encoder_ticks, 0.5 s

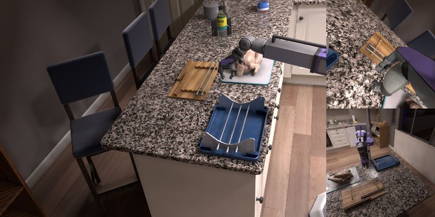R joints -2 95 207 9 -59 -17, 838 70 122, 0 -1 -100, 96 29 0, 26, tips 15 24 122, 24 65 123, 6 65 123, -9 31 78, -18 32 70. Torso joints 672. Base. Camera 62 1370 1072, 57 -57 -59, -77 -61 -16
2023,3130,207,2154,1373,1856,26,15,24,122,24,65,123,6,65,123,-9,31,78,-18,32,70,672,0,0,2048

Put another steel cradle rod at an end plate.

2077,3100,278,2197,1394,1794,15,15,31,122,24,62,123,6,62,123,-9,31,78,-18,32,71,673,0,0,2048
